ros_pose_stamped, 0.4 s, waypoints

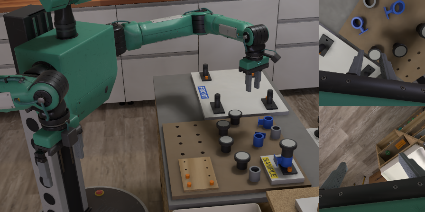R 424 -511 331, 0 0 -100, 0 100 0, 110. L 645 326 199, 0 0 -100, -48 -88 0, 33. Base. Camera 1037 -1128 942, -42 77 -48, 89 46 -5
right_pose: {position: {x: 0.4238, y: -0.5114, z: 0.3307}, orientation: {x: 0.000, y: -1.000, z: -0.001, w: 0.001}}
right_gripper: {position: 0.1100}
left_pose: {position: {x: 0.6455, y: 0.3257, z: 0.1991}, orientation: {x: -0.969, y: 0.248, z: 0.000, w: 0.000}}
left_gripper: {position: 0.0335}
base: {forward: 0.0000, left: 0.0000, turn_left: 0.000}

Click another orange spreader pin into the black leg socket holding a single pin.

right_pose: {position: {x: 0.4239, y: -0.5116, z: 0.3308}, orientation: {x: 0.000, y: -1.000, z: -0.001, w: 0.000}}
left_pose: {position: {x: 0.6426, y: 0.1792, z: 0.1958}, orientation: {x: -0.969, y: 0.249, z: 0.000, w: -0.002}}
